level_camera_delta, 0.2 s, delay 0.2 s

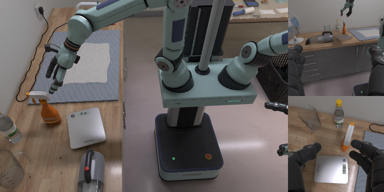R -378 660 678, -56 79 -24, -28 9 96, 70, tips 0 -47 177, 15 45 178, -15 45 178. L 459 659 455, -97 21 11, 11 -2 99, 152, tips 0 92 177, 15 -91 178, -15 -91 178. Camera 972, 0 74 67, 100 0 0

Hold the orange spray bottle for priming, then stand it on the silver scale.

R467517516508521495501t500500500i500500500m500500500 L500500500500500500500
